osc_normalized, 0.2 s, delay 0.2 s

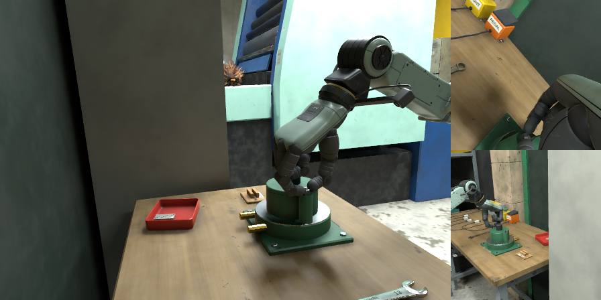R 690 153 913, 3 -11 -99, 97 25 0, 2, tips 22 41 128, 24 71 131, 8 53 80, -14 50 72. Camera 896 643 1110, -14 -97 -21, -99 15 -5

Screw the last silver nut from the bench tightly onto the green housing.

[0.000, 0.004, 0.002, 0.004, -0.002, 0.404, 0.99, 0.000, 0.014, -0.006, 0.006, -0.008, -0.005, 0.000, -0.002, -0.030, 0.000, 0.002, -0.027]
